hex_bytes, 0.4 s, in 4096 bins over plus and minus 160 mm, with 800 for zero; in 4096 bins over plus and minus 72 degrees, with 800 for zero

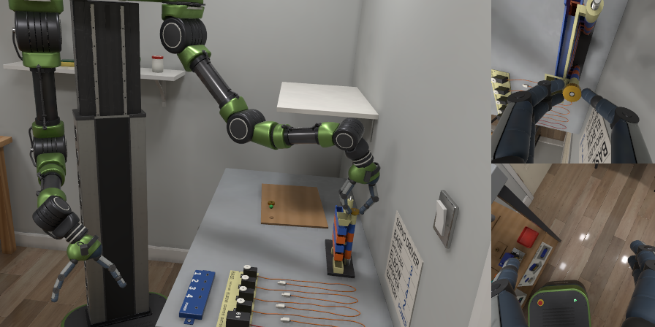R -380 746 1025, 21 87 -45, -90 0 -43, 126, tips 0 -88 137, 12 87 139, -12 87 139. L 360 553 1226, -9 100 -1, 100 9 1, 25, tips 0 21 145, 12 -21 146, -12 -20 146. Base. Camera 1556, 2 33 94, 100 -5 0

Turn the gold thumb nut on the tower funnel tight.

8008008008008008000008008008008008008008008008008187E88067FD78B270C9C8008008008008008008007F3801800800800
